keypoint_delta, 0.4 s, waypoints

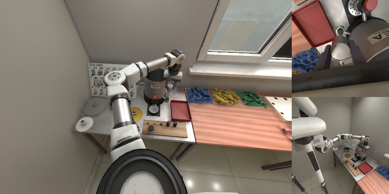R 170 505 549, 0 100 0, -97 0 25, 41. Base. Camera 742, 0 74 67, 100 0 0

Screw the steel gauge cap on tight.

R500500500515500495486500505
